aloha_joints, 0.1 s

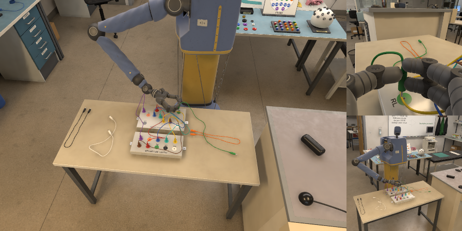R joints 27 76 -81 123 17 17 140, 542 -207 95, 50 86 -15, 86 -51 -6, 0, tips 0 -14 160, 15 6 162, -15 11 161. Torso joints 726. Base. Camera 1591 -227 1249, -64 -1 -77, -1 100 0
[0.470, 1.334, -1.407, 2.143, 0.295, 0.305, 2.441, 0.00, 0.000, -0.014, 0.160, 0.015, 0.006, 0.162, -0.015, 0.011, 0.161, 0.726, 0.000, 0.000, 0.000]

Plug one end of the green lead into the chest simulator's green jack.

[0.474, 1.322, -1.405, 2.137, 0.293, 0.297, 2.424, 0.00, 0.000, 0.005, 0.147, 0.015, -0.011, 0.151, -0.015, -0.004, 0.152, 0.726, 0.000, 0.000, 0.000]
